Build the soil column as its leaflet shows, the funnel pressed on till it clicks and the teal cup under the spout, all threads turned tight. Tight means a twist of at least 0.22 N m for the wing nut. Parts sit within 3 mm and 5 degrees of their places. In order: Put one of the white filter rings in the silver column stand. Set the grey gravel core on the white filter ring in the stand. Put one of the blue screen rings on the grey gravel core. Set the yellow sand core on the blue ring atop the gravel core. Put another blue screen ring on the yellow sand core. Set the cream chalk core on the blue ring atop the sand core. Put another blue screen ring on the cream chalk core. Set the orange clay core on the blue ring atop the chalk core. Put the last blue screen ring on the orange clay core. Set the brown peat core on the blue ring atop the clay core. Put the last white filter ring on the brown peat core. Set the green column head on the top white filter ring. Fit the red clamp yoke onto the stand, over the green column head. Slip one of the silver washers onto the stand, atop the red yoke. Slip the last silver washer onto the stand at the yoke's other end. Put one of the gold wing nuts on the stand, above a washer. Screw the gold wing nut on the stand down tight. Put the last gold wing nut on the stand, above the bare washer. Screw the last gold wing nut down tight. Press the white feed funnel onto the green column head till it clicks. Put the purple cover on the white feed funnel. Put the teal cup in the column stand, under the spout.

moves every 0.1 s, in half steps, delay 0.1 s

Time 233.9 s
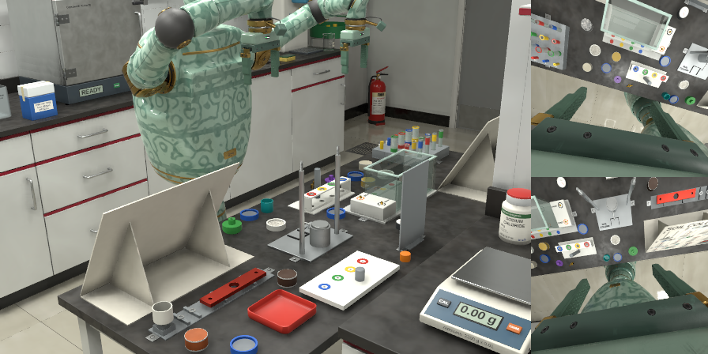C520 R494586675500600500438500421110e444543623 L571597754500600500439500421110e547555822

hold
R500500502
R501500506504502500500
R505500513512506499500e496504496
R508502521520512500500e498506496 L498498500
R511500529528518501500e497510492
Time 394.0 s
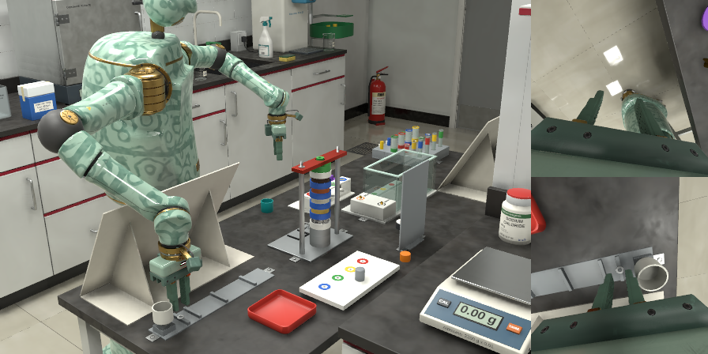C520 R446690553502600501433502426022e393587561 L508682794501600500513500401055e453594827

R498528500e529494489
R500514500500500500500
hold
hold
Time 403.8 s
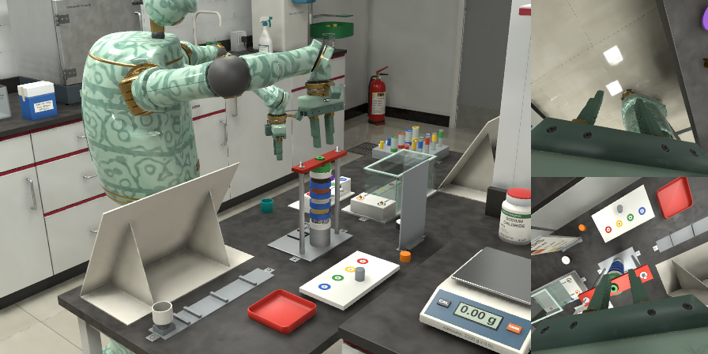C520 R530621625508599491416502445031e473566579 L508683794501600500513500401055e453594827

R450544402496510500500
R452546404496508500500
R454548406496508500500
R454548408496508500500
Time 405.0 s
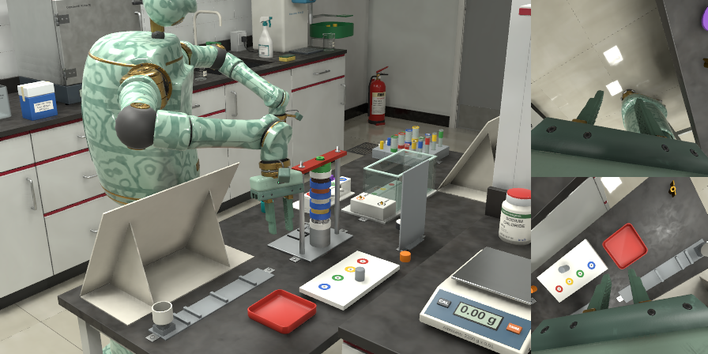C520 R501653565509598484409501458031e427584556 L508682794501600500513500401055e453594827

R454548408
R456548411498502500500
R456548409498504500500
R456548409
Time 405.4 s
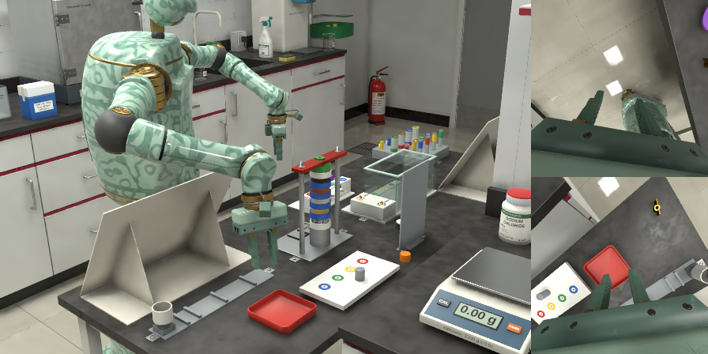C520 R493662548509598483408501460031e420585556 L508682794501600500513500401055e453594827

R454548408498502500500
R454548408
R456548411
R457546413
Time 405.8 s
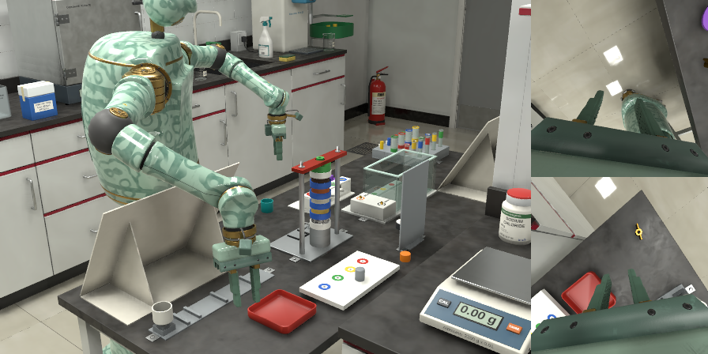C520 R482674525508598482408501462031e417586556 L508682794501600500513500401055e453594827

R461542417
R469532432
R479522453
R490510477
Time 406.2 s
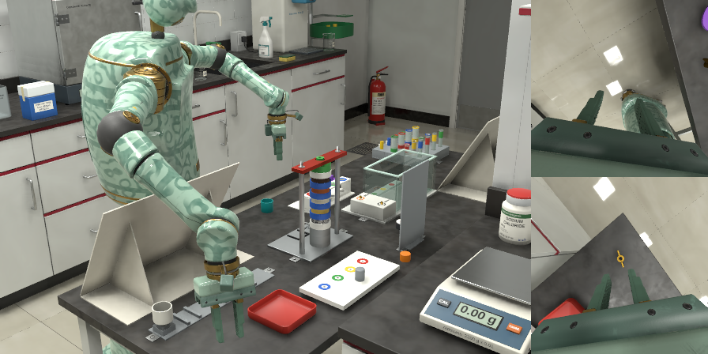C520 R476682511508598482408501462031e422587556 L508682794501600500513500401055e453594827

hold
hold
hold
R500500500
R500504500
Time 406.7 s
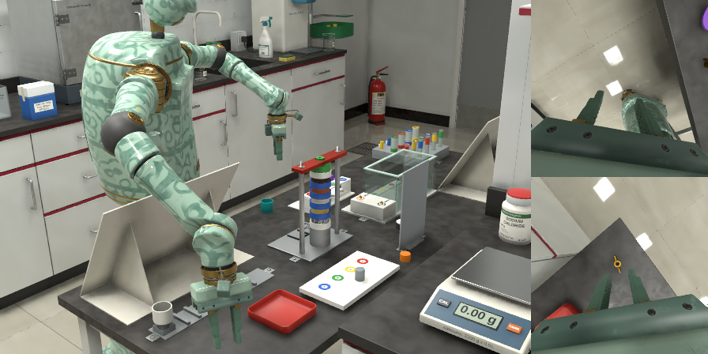C520 R475682510508598482408501462031e423587556 L508682794501600500513500401055e453594827

R505518494500496500500
R507532489498494498500
R510544485498494498500
R507550487500494500500
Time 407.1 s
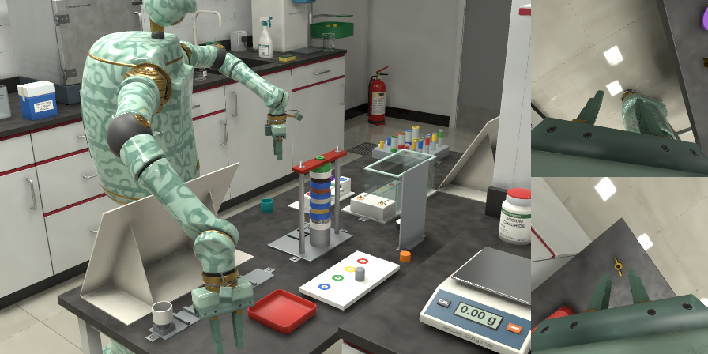C520 R476687508510598482409501459031e429590557 L508682794501600500513500401055e453594827

R507542491
R503528492
R502516496
R502510498
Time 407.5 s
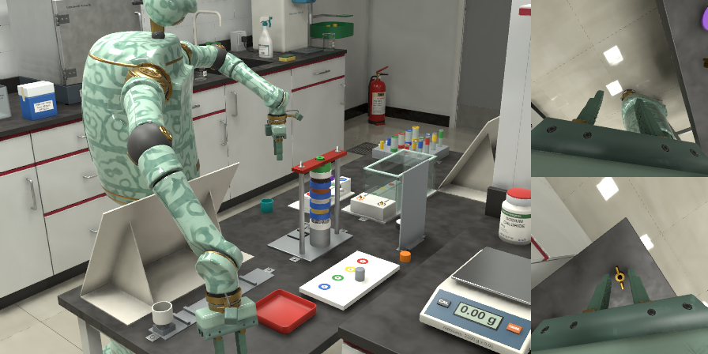C520 R477696506510598483410501457031e436596559 L508682794501600500513500401055e453594827

R500506498
hold
hold
R500498500500500500469
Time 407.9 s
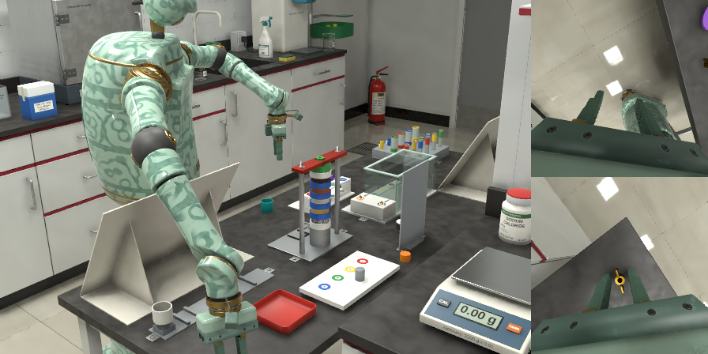C520 R478697506510598482410501457031e437597559 L508682794501600500513500401055e453594827

hold
hold
hold
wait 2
R498478502
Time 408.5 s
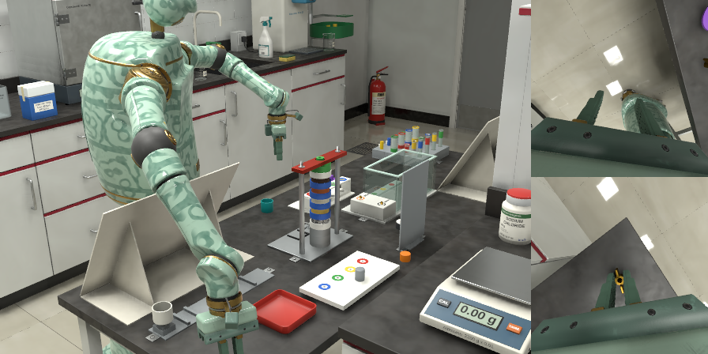C520 R478697506510598482410501457015e437597559 L508682794501600500513500401055e453594827

R500456504
R506434515500494500500
R517424530500488500500
R529424545502484500500
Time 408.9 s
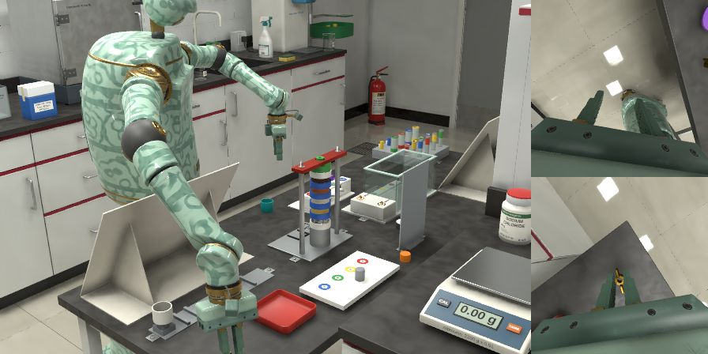C520 R479686508510598482411501454015e427589556 L508682794501600500513500401055e453594827

R540430559502482500500
R546442572500482500500
R550452578500482500500
R551462582502484500500
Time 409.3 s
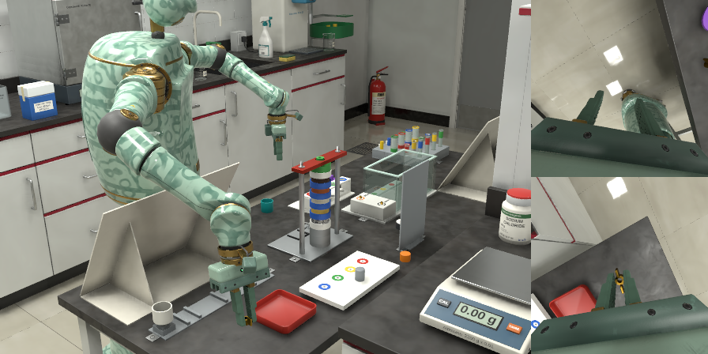C520 R486673519513598483417501445015e421586556 L508682794501600500513500401055e453594827

R553468586502488500500
R555470587502490500500
R553472586502492500500
R549474582500494500500
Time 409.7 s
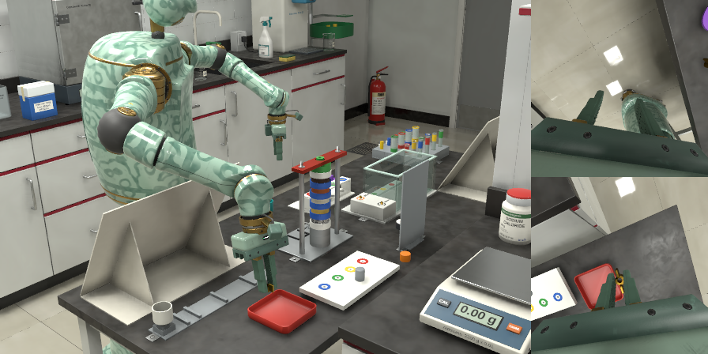C520 R499665539514598485423502436015e424585556 L508682794501600500513500401055e453594827

R546476575
R536480560
R526486541
R512494521
